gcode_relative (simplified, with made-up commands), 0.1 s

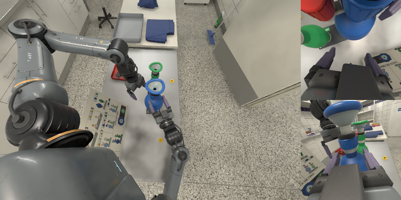R 373 194 950, 33 95 -1, 95 -33 0, 74. L 347 322 905, 7 -25 -97, -96 -28 0, 94. Base. Head 49 67. Camera 198 44 1507, 25 29 -92, 76 -65 0

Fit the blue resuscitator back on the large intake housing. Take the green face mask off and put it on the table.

T1 G91 G1 X-5.0 Y-15.0 Z0.6
